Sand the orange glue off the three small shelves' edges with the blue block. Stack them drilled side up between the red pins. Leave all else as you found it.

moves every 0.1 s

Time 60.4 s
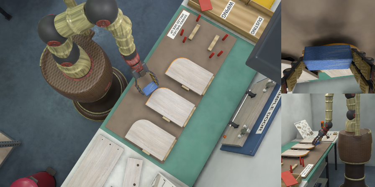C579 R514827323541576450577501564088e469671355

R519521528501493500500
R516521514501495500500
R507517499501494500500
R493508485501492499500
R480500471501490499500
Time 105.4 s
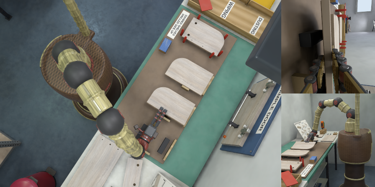C579 R532833286552524582514403520014e470721265

hold
hold
R499486501
R499473502500500499500
R501457503496498496500
R502447506493496492500
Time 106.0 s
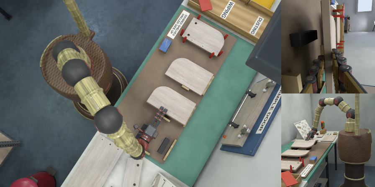C579 R532825286552525582513403522014e468713268

R506442509489494487500
R508446514485493483500
R512458520482491478500
R516470526481488475500
R519482530481487473500
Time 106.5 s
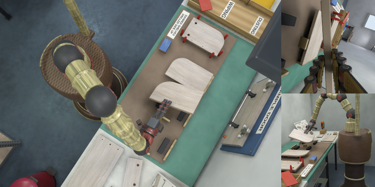C579 R537802294550533580480415548014e466691282

R521487533481487472500
R520490535480486471500
R520488535480486470500
R520488534480486470500
R520489533480487471500
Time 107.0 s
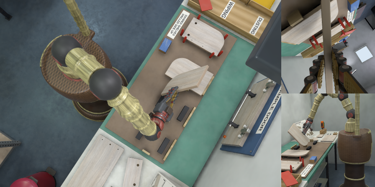C579 R548797311548538579433459561014e470684296

R520490532480486471500
R519491531481486471500
R519494531482486470500
R519497531482485470500
R519500530482485470500
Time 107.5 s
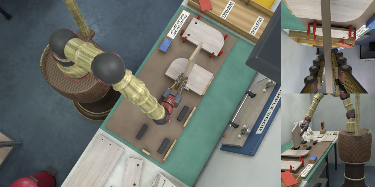C579 R559795328548542577413519545014e473681308

R519500529483485470500
R517501529483485470500
R517501529483485471500
R517501529483485471500
R518500528484485471500
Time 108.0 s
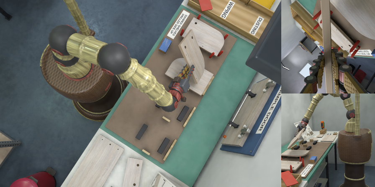C579 R569797343548542577429570506014e477684317

R518500529483485470500
R518501529483485470500
R517500527485486473500
R513500522487488477500
R508498512493493486500
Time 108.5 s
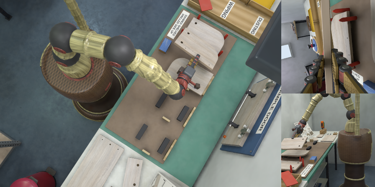C579 R579799357549542576472591468014e481688325

hold
hold
R498497498
R498497500502500499500
Re500507499
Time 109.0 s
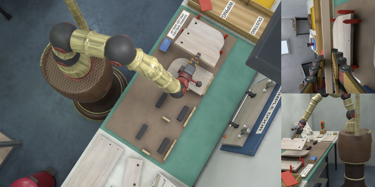C579 R579799358549541577477591466014e481689325

R499498500
R499497499
R502500506
R510502518502500499500
R518507532503500499500
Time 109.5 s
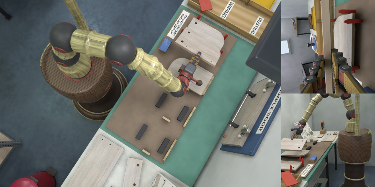C579 R581800361549541577477591466014e482691327

R525509541503500499500
R527510545503499499500
R526509545503499498500
R523512541503500498500
R520516536503500498500
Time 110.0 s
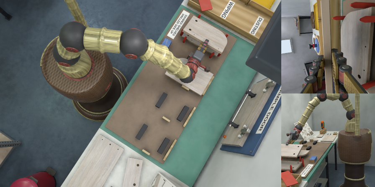C579 R595807383549538579479593469014e493700337

R515521526
R509527515
R503529506
R500527503
R500521502
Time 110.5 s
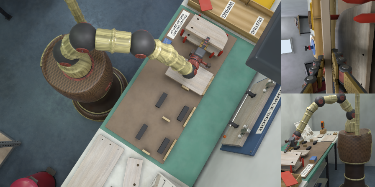C579 R600821391549536579480593470014e500713341

R499515501
R498513500501501499510
R498511497504501498509
R497511495504500497520
R497513496500500500500
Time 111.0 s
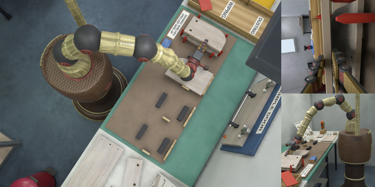C579 R600829391550531581483595474014e503722340

R496511497493501505524e500500503
R497501498486501509500
R496494498482500511518
R497493498481500512500
R498497499482500511500
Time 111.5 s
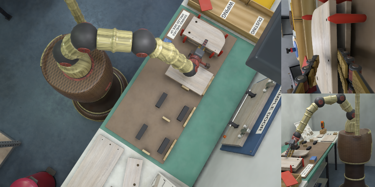C579 R599831390544555571470584454042e501712343

R501499502484500510500
R501502502488500507500
R499503500493500504500
R496504497497500502500
R496502496
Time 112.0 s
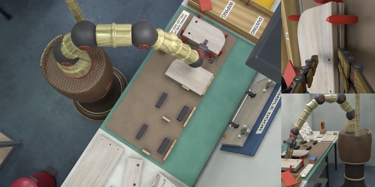C579 R599833390537571560462570440042e502706348

R496501497
R497500498
hold
hold
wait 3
R498498498
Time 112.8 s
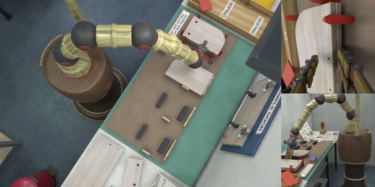C579 R598834389537571560462570440042e502706347

R497498498
hold
hold
hold
R495490494
R491481487
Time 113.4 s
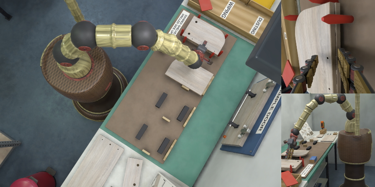C579 R598834388537571560462570440042e501705347

R487469481501501501500
R484465478503502503534
R484468477507507508500
R484477476512512513500
R483487476517518519500
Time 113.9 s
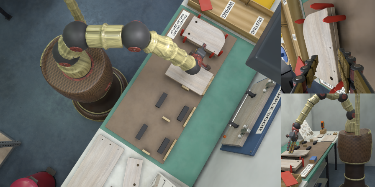C579 R591819377537569563449571451042e494694340

R483492476520521522500
R483494476521522523500
R483495476521522522500
R483495476521522522500
R483495476521523523500
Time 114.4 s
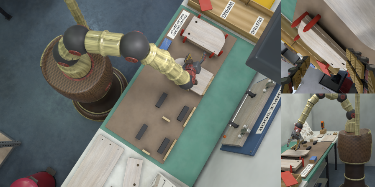C579 R583817365538559571415553502076e493692329

R483495477521522523500
R484495477521522522500
R484495476521522523500
R484496475521521524500
R483498475521519525500
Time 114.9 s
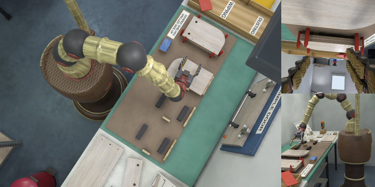C579 R575815353545549575413506549076e491692319

R483500476522518526500
R483501476522516527500
R483502476522515527500
R483502475522514528500
R483502475522514528500
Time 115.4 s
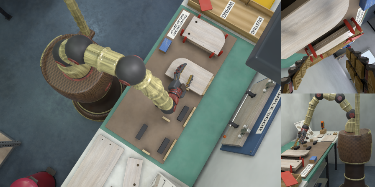C579 R567816340546541579441447561076e490695308

R483502476522514528500
R484502476522514527500
R484503476522514527500
R484504476522514527500
R486507479521513525500
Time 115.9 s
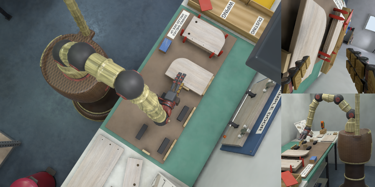C579 R559818328549532581491409541076e489700296

R489513485518511521500
R496523494513507512500
R501531503509504505500
R503532507
R503525506502501499500
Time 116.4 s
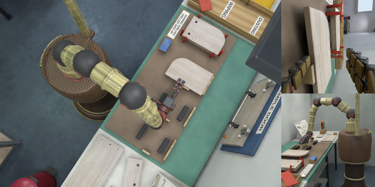C579 R558831326552525582515403520076e493715289

R501512504500500499500
R498504502
hold
hold
R502498504
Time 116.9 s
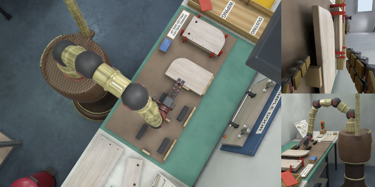C579 R558835327552524582514403520076e494719289

R505498509
R508499513
R508499514
R507499513
R506498511500500500460
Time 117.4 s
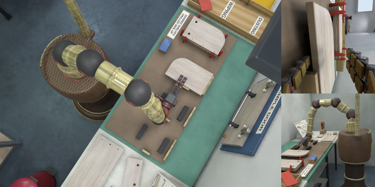C579 R562835332552524582514403520076e497719294

R503498506500500500460
R500497502500500499460
R498496499
R498495499
R499495500500500500460
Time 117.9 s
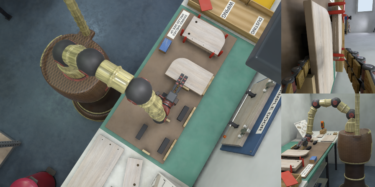C579 R563834334552524582514403520064e497718295

R499495501500500500460
R499495500500500500460
R499496500500500500460
R499496499500500500462
hold
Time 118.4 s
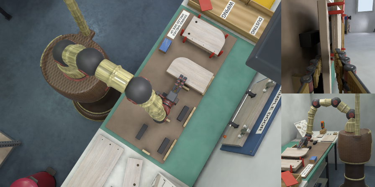C579 R563833334552524582514403520020e497717295

hold
hold
hold
hold
R499487500
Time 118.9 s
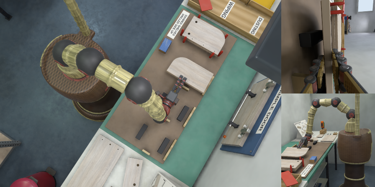C579 R563833334552525582514403520014e497717295

R499474500500500499500
R500456501497499496500
R501447504494497492500
R503442507489494487500
R505445509485492482500
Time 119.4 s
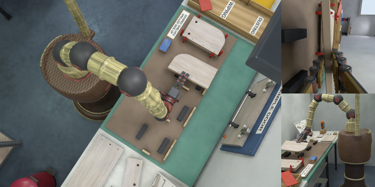C579 R564814336551529581505405530014e491698301

R506457508483490478500
R505470509482489475500
R504482508481488473500
R505486508480487471500
R505489508480486471500
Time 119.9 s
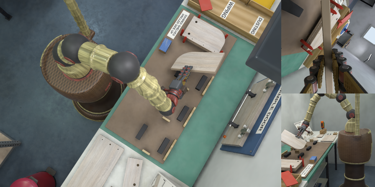C579 R567800340549535580459428557014e485685310

R505489509480486470500
R504488508480487470500
R504488509480487471500
R504489508481487471500
R505492508481486471500
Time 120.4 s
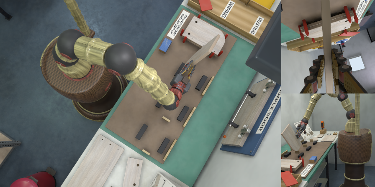C579 R570796345548540578421482558014e482681315

R505495509482486470500
R506497509482486470500
R505500509482486470500
R505500509482485470500
R505500510483485470500
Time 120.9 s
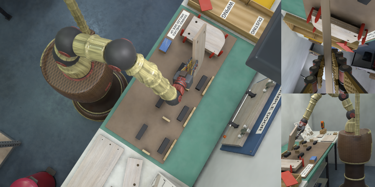C579 R574796350549541577415542531014e482682319

R505500509483485471500
R505500509483486471500
R504501509483485471500
R505501510483485470500
R505501509483485470500
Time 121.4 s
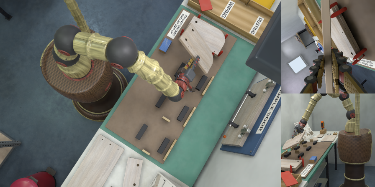C579 R577798355549541577445583491014e483685322

R505500509484487473500
R503499507487489477500
R501498504493493486500
R499498501498497494500
Re499507501
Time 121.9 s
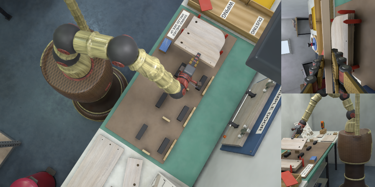C579 R579799358549541577477591466014e484687324

hold
hold
R508503514503500499500
R517509529505500498500
R525516542506500497500
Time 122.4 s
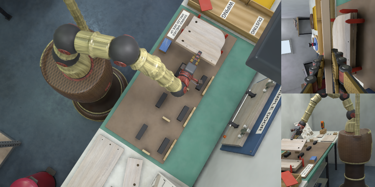C579 R582801363549538578478592468014e486691327

R527517546507500496500
R527518547507499496500
R526518545507500496500
R522522537505500497500
R515527527504500498500
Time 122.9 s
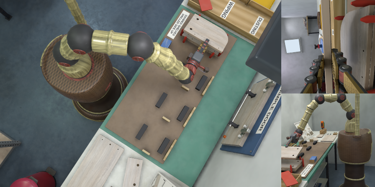C579 R597812386551528581484596477014e499707337

R507529515
R503528507
R500521502
R499515501500500499510
R498508500503500498500
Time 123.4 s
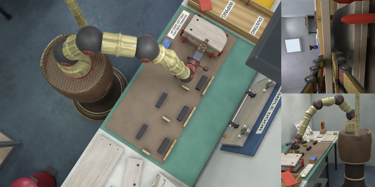C579 R600826390551527582485596478014e505719339

R497504499504500497520
R498503498498500501500
R499501499490500506524e497488505
R499498500484500510500
R497497499481500512519
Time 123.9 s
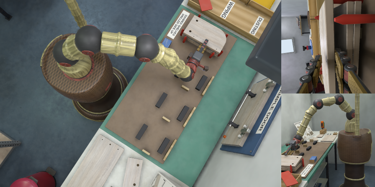C579 R599828390549537579479593469031e503716340

R497495499481500512500
R498496498481500512500
R499498500483500511500
R501500502486500508500
R499503501491500505500
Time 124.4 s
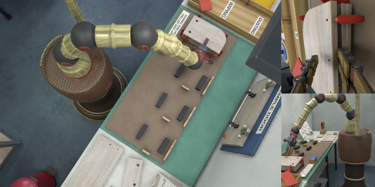C579 R599828390539567563464574443042e502703347

R498504499495500503500
R496503496
R496501496
R496500497
hold
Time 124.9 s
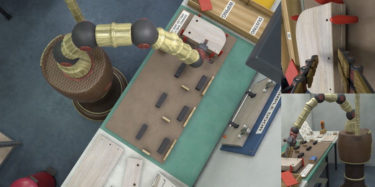C579 R598830389537571560462570440041e502702347

hold
hold
R496492495
R492485490
R486474484
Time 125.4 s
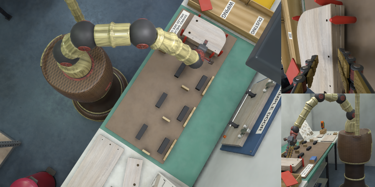C579 R597827386537571560462570440041e501700346

R481468482
R477464481
R474464481
R470466480
R467468480
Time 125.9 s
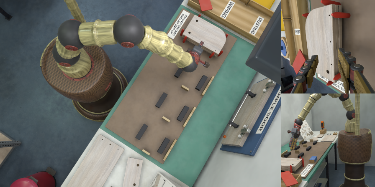C579 R585810376538571560462571440041e489685341

R467472481
R471476484
R482486490
R492494496
hold
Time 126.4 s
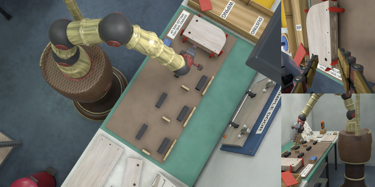C579 R575803371537571560462571440041e479676339

hold
hold
hold
hold
hold
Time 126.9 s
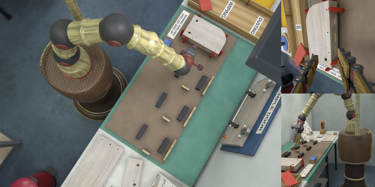C579 R575803371537571560462570440041e479675339

hold
hold
hold
hold
hold
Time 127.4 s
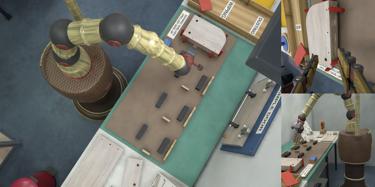C579 R575803371537571560462570440041e479675339

done
